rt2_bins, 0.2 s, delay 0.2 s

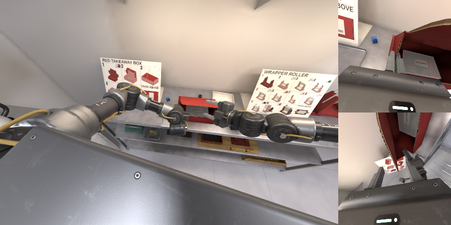R 505 -64 236, 51 71 -49, -61 -10 -78, 60. L 559 86 103, 90 15 -42, 18 -98 2, 3. Base. Head 17 57. Camera 117 20 727, 52 16 -84, 30 -96 0

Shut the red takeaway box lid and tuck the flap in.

0 134 136 123 128 128 128 117 128 128 128 128 128 128 243 128 128 128 128 128
